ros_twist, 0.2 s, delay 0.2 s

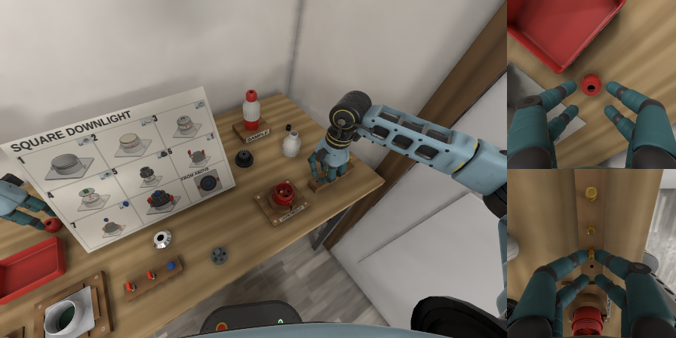R 468 -246 823, -1 0 -100, -91 -42 1, 6, tips 19 -11 131, 19 11 132, -19 12 131, -19 -11 131. L 406 517 824, 0 0 -100, 33 94 0, 35, tips 18 26 131, 19 -26 131, -19 -26 131, -19 26 131. Base. Head -6 53. Camera 127 -6 1324, 60 -6 -80, -10 -99 0

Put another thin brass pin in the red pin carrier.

right_twist: {linear: {x: 0.000, y: 0.000, z: 0.000}, angular: {x: 0.00, y: 0.00, z: 0.00}}
right_gripper: {position: 0.004}
right_thumb: {thumb_x: 0.000, thumb_y: -0.005, thumb_z: -0.002}
right_index: {index_x: 0.000, index_y: 0.006, index_z: -0.001}
right_middle: {middle_x: 0.000, middle_y: -0.011, middle_z: 0.000}
right_ring: {ring_x: 0.000, ring_y: 0.010, ring_z: 0.000}
left_twist: {linear: {x: 0.000, y: 0.000, z: 0.000}, angular: {x: 0.00, y: 0.00, z: 0.00}}
left_gripper: {position: 0.035}
left_thumb: {thumb_x: 0.000, thumb_y: 0.000, thumb_z: 0.000}
left_index: {index_x: 0.000, index_y: 0.000, index_z: 0.000}
left_middle: {middle_x: 0.000, middle_y: 0.000, middle_z: 0.000}
left_ring: {ring_x: 0.000, ring_y: 0.000, ring_z: 0.000}
cmd_vel: {linear: {x: 0.000, y: 0.000}, angular: {z: 0.00}}
head: {pan: 0.00, tilt: 0.00}
